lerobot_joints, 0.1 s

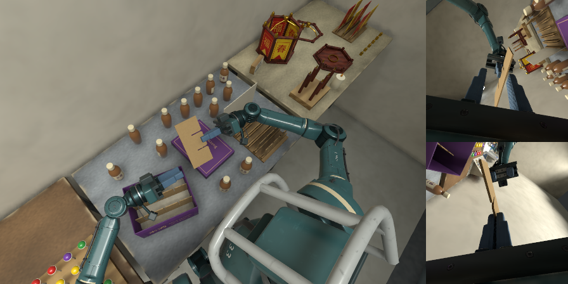R joints 61 54 -66 100 161 -48 -41, 459 -74 304, 0 100 0, -71 0 71, 2. L joints 40 55 -47 113 146 -45 -32, 402 64 284, -1 -100 -1, 71 0 -70, 35. Torso joints 369. Base. Camera 130 135 1008, 38 -29 -88, -54 -84 4
{"right_j1.pos": 60.7, "right_j2.pos": 54.2, "right_j3.pos": -65.7, "right_j4.pos": 100.5, "right_j5.pos": 161.1, "right_j6.pos": -48.0, "right_j7.pos": -41.4, "right_grip.pos": 2, "left_j1.pos": 40.2, "left_j2.pos": 54.7, "left_j3.pos": -47.1, "left_j4.pos": 113.3, "left_j5.pos": 145.6, "left_j6.pos": -45.0, "left_j7.pos": -31.9, "left_grip.pos": 31, "t1.pos": 368.9, "forward.pos": 0.0, "left.pos": 0.0, "turn_left.pos": 0.0}

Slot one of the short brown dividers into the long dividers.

{"right_j1.pos": 60.8, "right_j2.pos": 54.3, "right_j3.pos": -65.7, "right_j4.pos": 100.5, "right_j5.pos": 161.1, "right_j6.pos": -48.0, "right_j7.pos": -41.3, "right_grip.pos": 0, "left_j1.pos": 40.6, "left_j2.pos": 49.9, "left_j3.pos": -47.7, "left_j4.pos": 110.5, "left_j5.pos": 141.3, "left_j6.pos": -44.8, "left_j7.pos": -29.9, "left_grip.pos": 23, "t1.pos": 367.9, "forward.pos": 0.0, "left.pos": 0.0, "turn_left.pos": 0.0}
